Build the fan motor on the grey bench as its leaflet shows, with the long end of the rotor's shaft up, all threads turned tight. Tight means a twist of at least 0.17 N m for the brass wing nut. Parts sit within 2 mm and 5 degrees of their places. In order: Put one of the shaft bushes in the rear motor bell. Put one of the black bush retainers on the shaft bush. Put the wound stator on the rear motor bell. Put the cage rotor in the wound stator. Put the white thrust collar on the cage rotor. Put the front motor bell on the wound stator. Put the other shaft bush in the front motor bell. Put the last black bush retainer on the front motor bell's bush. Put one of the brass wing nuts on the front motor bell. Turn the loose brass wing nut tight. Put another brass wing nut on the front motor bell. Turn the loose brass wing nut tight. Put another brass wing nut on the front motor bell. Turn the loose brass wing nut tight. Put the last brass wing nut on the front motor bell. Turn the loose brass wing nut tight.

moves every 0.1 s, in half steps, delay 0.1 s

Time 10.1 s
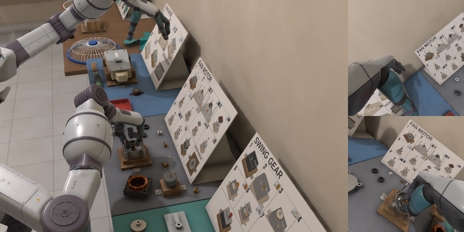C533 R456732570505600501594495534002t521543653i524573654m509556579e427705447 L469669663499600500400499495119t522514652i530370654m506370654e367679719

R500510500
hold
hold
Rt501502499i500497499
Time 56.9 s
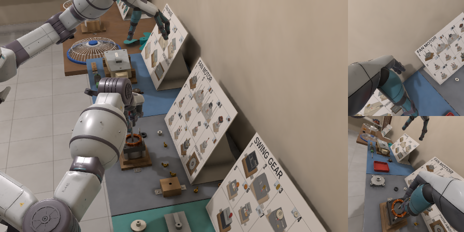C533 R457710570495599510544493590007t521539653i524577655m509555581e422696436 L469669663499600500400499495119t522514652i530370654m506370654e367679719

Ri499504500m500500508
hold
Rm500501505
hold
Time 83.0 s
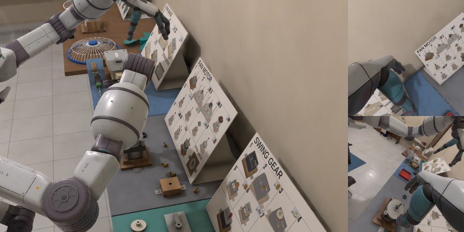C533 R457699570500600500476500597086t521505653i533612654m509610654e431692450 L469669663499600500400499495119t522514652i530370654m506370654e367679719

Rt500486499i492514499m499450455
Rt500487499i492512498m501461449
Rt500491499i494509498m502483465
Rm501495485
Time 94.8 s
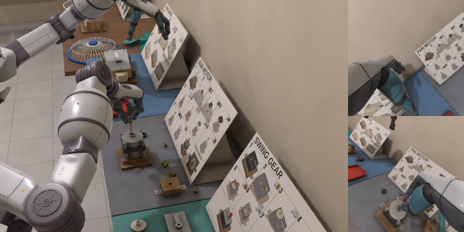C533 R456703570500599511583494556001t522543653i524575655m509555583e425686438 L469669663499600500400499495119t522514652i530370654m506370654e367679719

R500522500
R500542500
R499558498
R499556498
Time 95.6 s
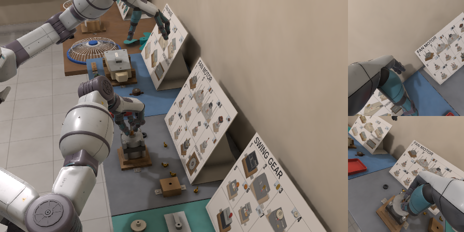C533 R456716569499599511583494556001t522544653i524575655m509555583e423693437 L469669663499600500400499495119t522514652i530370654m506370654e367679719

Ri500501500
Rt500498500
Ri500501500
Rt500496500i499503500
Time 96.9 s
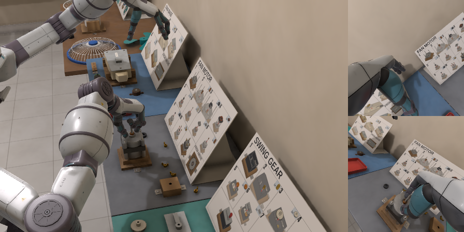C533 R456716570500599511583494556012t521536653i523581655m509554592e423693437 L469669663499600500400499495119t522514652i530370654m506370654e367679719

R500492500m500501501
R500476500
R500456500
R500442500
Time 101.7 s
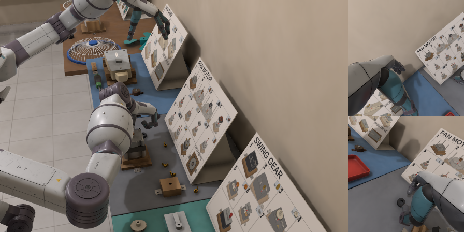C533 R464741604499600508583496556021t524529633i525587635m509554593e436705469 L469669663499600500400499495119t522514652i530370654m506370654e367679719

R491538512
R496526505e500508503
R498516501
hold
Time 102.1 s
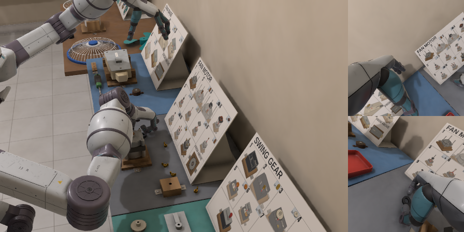C533 R463747605499600508583496556021t524529633i525587635m509554593e436708470 L469669663499600500400499495119t522514652i530370654m506370654e367679719

hold
Rt500501500i500499500
Rt500505500i500495500
hold
Ri500495500
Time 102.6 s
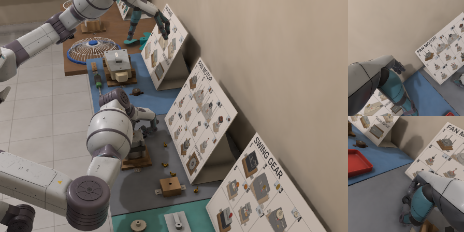C533 R463747605499600508583496556018t524532633i525585635m509554593e436708470 L469669663499600500400499495119t522514652i530370654m506370654e367679719

Ri500495500
Rt500501500
Rt500502500i500499500
Rt500499499i500499499m500500499
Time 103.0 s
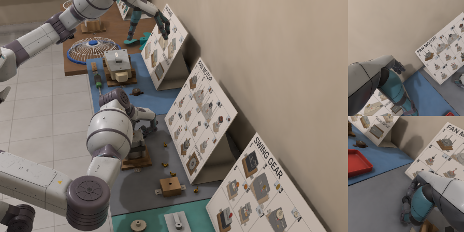C533 R463747605499600508583496556013t524534633i526580635m509554593e436708470 L469669663499600500400499495119t522514652i530370654m506370654e367679719

Rt501501499i501498499m500499496
hold
Rt500503499i500497499m500500496
Ri500497499m500500496
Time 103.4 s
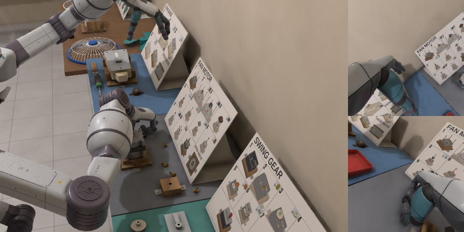C533 R463747605499600508583496556012t525535633i526580635m509554589e436708470 L469669663499600500400499495119t522514652i530370654m506370654e367679719

Ri500496499m500500496
Rm500500496
Rm500500496
Rm500500496
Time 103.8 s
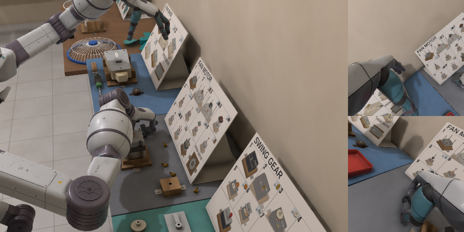C533 R463747605499600508583496556012t524535633i526579635m509554584e436708470 L469669663499600500400499495119t522514652i530370654m506370654e367679719

R500496500
R500488500m500501498
R500470500
R500452500
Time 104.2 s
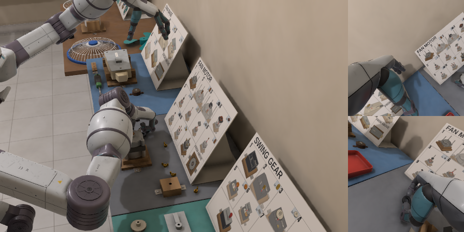C533 R463745605499600508583496556012t524535633i526579635m509555581e436707470 L469669663499600500400499495119t522514652i530370654m506370654e367679719

R501436502
R500428500e510456507
R500422497e510450507
R500420490e508450497
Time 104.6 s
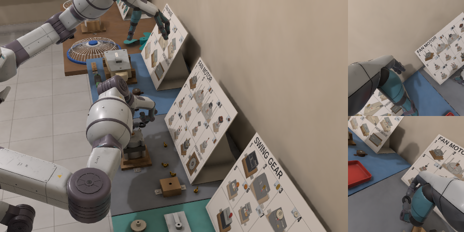C533 R463733605499600508583496556012t524535633i526579635m509555581e438702471 L469669663499600500400499495119t522514652i530370654m506370654e367679719

R497424480e503456488
R496424465
R495428444
R492432423
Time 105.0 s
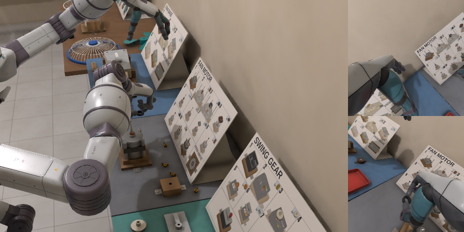C533 R462716599499600508583496556012t524535633i526579635m509555581e438691466 L469669664499600500400499495119t522514652i530370654m506370654e367679719

R490440407e472468421
R489444400e465468411
R489450403
R488454408
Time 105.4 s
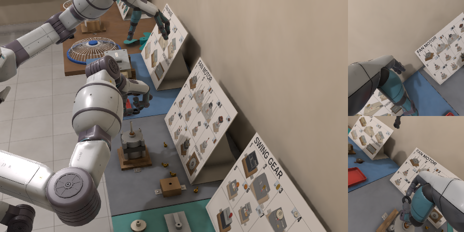C533 R460704579500600508583495556012t524535633i526579635m509555581e431686449 L469669663500600500400500495119t522514652i530370654m506370654e367679719

R491468426
R495488451
R498506474
R500510490
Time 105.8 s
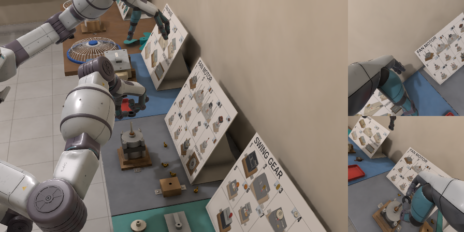C533 R458700569499600508583496556012t524535633i526579635m509555581e426685440 L469669663500600500400500495119t522514652i530370654m506370654e367679719

R502506499
hold
hold
hold
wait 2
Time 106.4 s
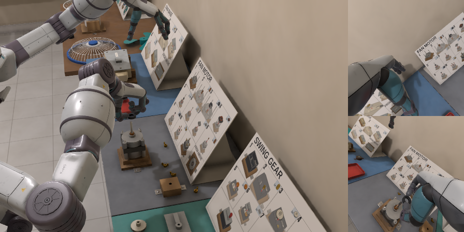C533 R458701568499600508583496556012t524535633i526579635m509555581e425685439 L469669663499600500400499495119t522514652i530370654m506370654e367679719

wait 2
R493516508
R488530514
R490532513e501510502
R496524505
R500516500
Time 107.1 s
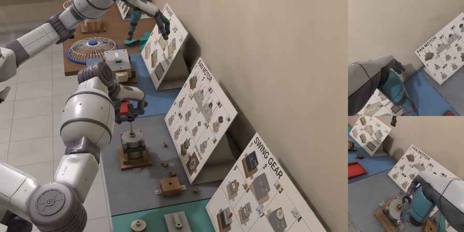C533 R457706570499600508583496556012t524535633i526579635m509555581e426687440 L469669664499600500400499495119t522514652i530370654m506370654e367679719

R499516498
R500514500
R500514500
hold
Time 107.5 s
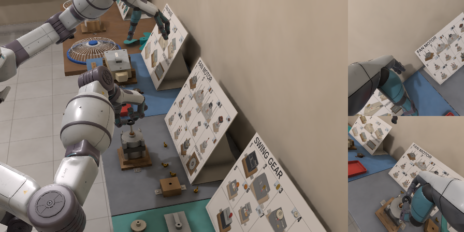C533 R457709570499600508583496556012t524535633i526579635m509555581e425689440 L469669663499600500400499495119t522514652i530370654m506370654e367679719

hold
hold
R500516500
R500534500
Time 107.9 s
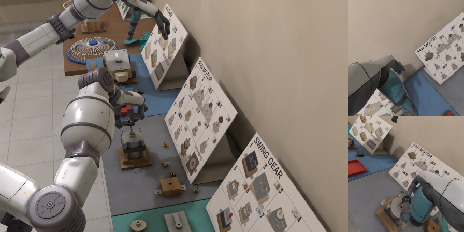C533 R457710570499600508583496556012t524535633i526579635m509555581e425689439 L469669663499600500400499495119t522514652i530370654m506370654e367679719

R500544500
R500540500
R500530500
R499522498t500501500
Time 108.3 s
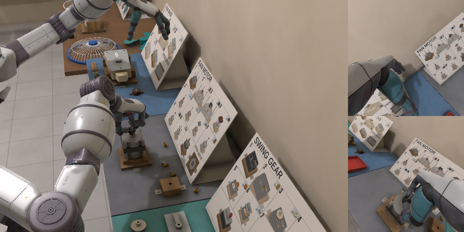C533 R457718570499600508583496556012t524535633i526579635m509555581e424694439 L469669663499600500400499495119t522514652i530370654m506370654e367679719

Ri500499500
R500504500t500499500i500501500
hold
Rt500499500i500501500
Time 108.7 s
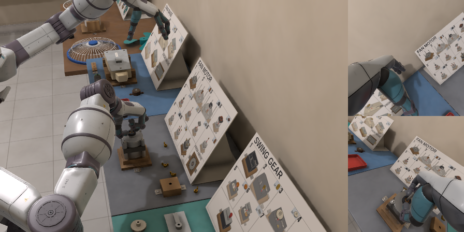C533 R457720570499600508583496556013t524535633i526580635m509555581e424695438 L469669663499600500400499495119t522514652i530370654m506370654e367679719

Rt500498500i500501500
Rt500496500i499503500
Rt500495500i499507500m500499504
Rt500497500i499506500m500500507
Ri500503500m500500508
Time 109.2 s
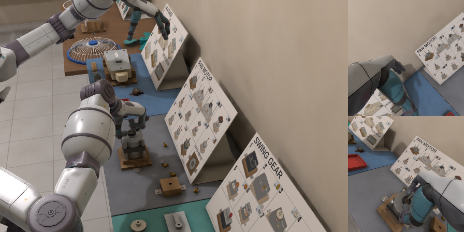C533 R457720570499600508583496556020t524530633i525585635m509554583e424696438 L469669663499600500400499495119t522514652i530370654m506370654e367679719

Rm500500507
Rm500500505
hold
Rm500500502
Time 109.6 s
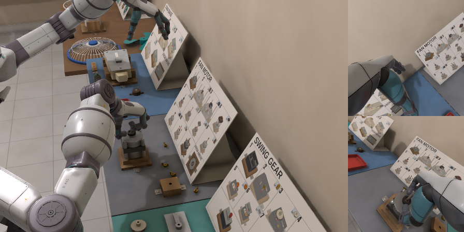C533 R457720570499600508583496556021t524529633i525587635m509554592e424696438 L469669663499600500400499495119t522514652i530370654m506370654e367679719

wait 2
R500484500
R500466500e505476504
R500450500e507466502
R500448500
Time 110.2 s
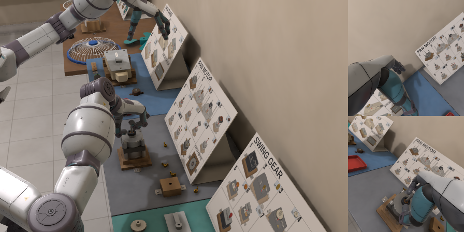C533 R457716570499600508583496556021t524529633i525587635m509554593e425692439 L469669663499600500400499495119t522514652i530370654m506370654e367679719

R500458500
R500472500
R500486500
R501492502
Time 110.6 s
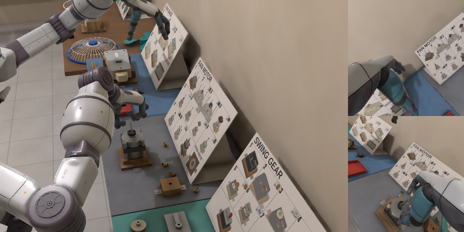C533 R457708570499600508583496556021t524529633i525587635m509554593e425688440 L469669663499600500400499495119t522514652i530370654m506370654e367679719

hold
R500498500
hold
hold
hold
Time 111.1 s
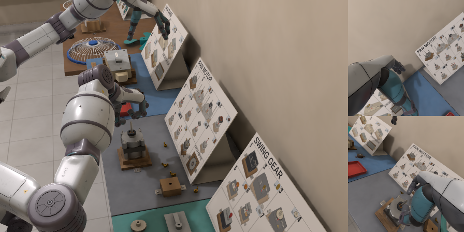C533 R457707570499600508583496556021t524529633i525587635m509554593e426688440 L469669663499600500400499495119t522514652i530370654m506370654e367679719

Rt500499501i499502502
Rt501493510i498510511
Rt501479519i496526518
Rt499467518i497533515
Rt500467509i499527506
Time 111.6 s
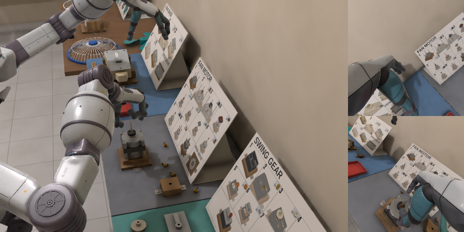C533 R457707570499600508583496556054t525509651i521613654m509554593e426688440 L469669663499600500400499495119t522514652i530370654m506370654e367679719

Rt498477501
Rt498489498i501507498
Ri500504499
hold
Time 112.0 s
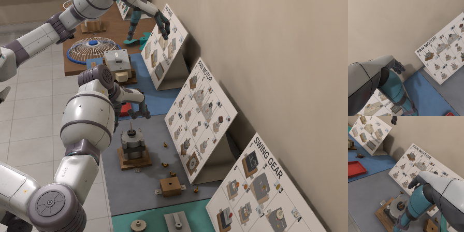C533 R457707570499600508583496556085t522486652i522629653m509554593e426688440 L469669663499600500400499495119t522514652i530370654m506370654e367679719

hold
R520514493499490498500t499504501i499490502
R539530485499476498500t500508501i500488502
R553544477499466498500t500511501i500490501
